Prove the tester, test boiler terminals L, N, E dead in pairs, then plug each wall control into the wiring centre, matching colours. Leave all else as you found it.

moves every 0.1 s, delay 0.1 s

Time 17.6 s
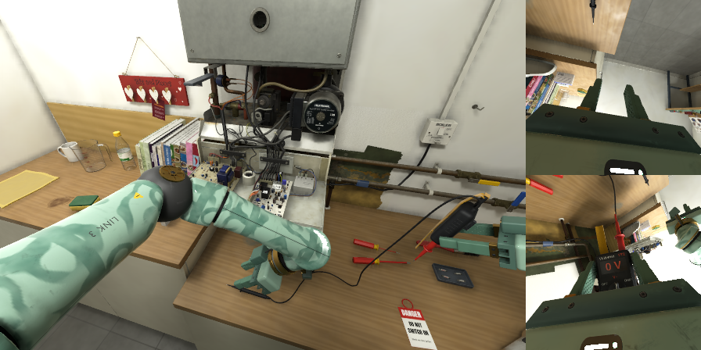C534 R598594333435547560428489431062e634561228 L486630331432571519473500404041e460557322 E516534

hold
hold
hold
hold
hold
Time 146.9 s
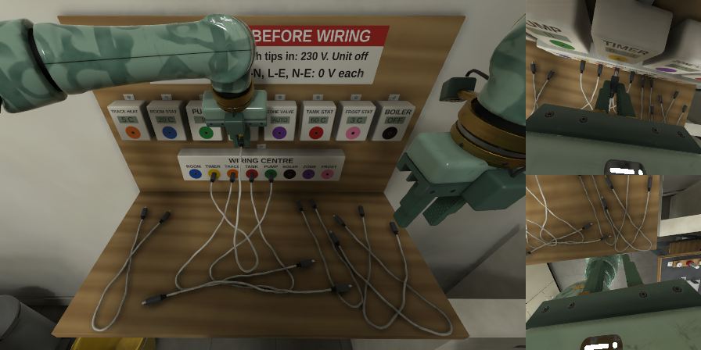C539 R552559300499599514600500508032e621511269 L488564359501591541600500499013e425515301 E500539

hold
L499500504
L499500508
L499500510500499499500
L499499510
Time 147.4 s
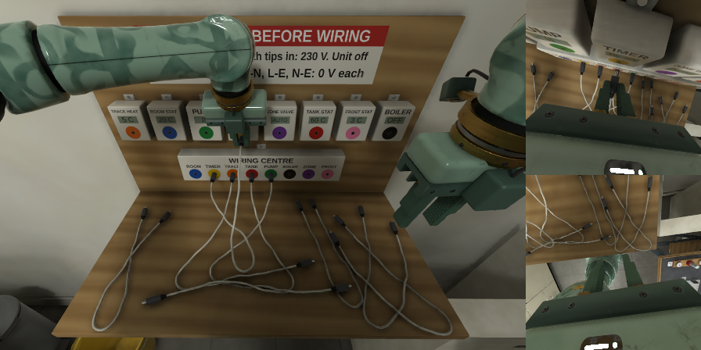C539 R552559300499599514600500508032e621511269 L488564360500591541600500499013e425516301 E500539

L499499511
L500500511500500500500
L499500512
L499500514
L499501513
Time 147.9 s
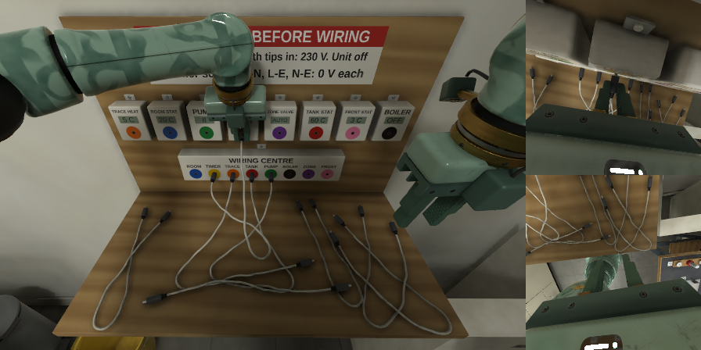C539 R552559300499599514600500508032e621511270 L488564366501592540600499499013e428518303 E500539

hold
hold
hold
hold
hold
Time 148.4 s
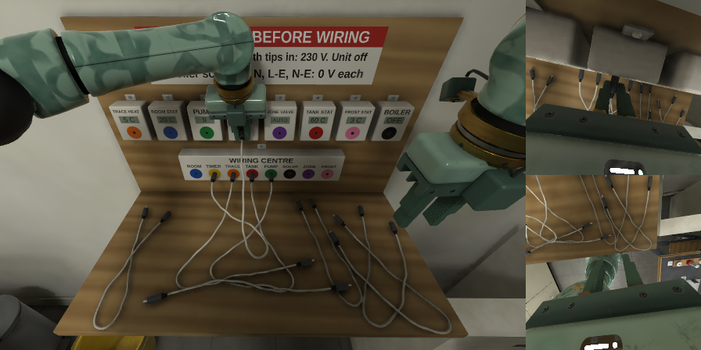C539 R552559300499599514600500508032e621511270 L488564367501592539600499499013e429518304 E500539

hold
hold
L499500504501500500500
L500500500500500500515
hold
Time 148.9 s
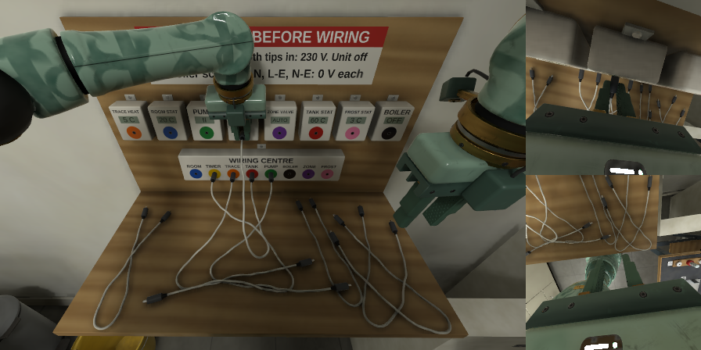C539 R552559300499599514600500508032e621511270 L488564367501592539600499499013e429518303 E500539

L500499499
L500498498
L500497497500500499503
L500489491
L498480482
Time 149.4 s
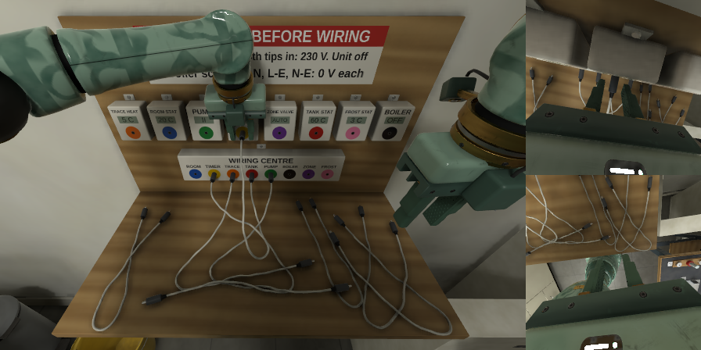C539 R552559300499599514600500508032e621511269 L488564366501592539600499499031e428518303 E500539

L490484472500502500500
L480497466500504501500
L471512464500505500500
L465524465500506500500
L463529465500506501500
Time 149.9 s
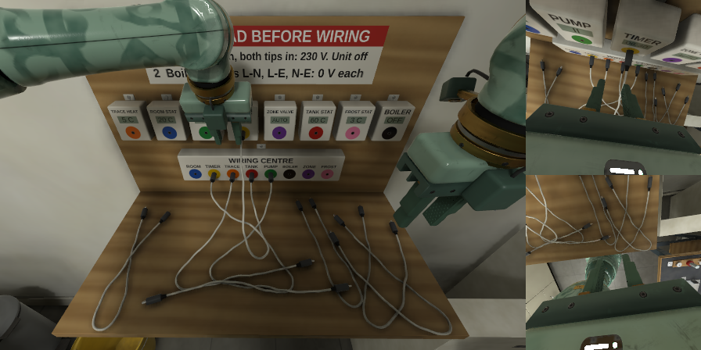C539 R552559300499599514600500508032e621511269 L481561351503592540600499494031e414513297 E500539

L463531465500506501500
L461532470500506500500
L458534477500507500500
L456536489500507500500
L455536501500507501500
